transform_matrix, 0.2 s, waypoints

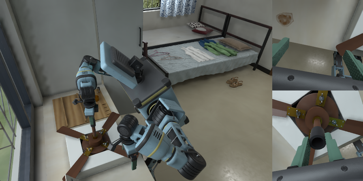R 432 51 270, 0 -2 -100, -32 -95 2, 30. L 334 400 305, 0 0 -100, 0 -100 0, 110. Base. Camera 530 932 1089, -33 -75 -58, -92 40 0
right matrix: 0.947 -0.320 0.002 0.432 -0.320 -0.947 -0.024 0.051 0.010 0.022 -1.000 0.270; gripper: 0.030
left matrix: 1.000 -0.001 -0.005 0.334 -0.001 -1.000 -0.004 0.400 -0.005 0.004 -1.000 0.305; gripper: 0.110
base: 0.000 0.000 0.000

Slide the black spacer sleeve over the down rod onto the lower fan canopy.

right matrix: 0.947 -0.320 0.002 0.433 -0.320 -0.947 -0.024 0.050 0.010 0.022 -1.000 0.266; gripper: 0.020
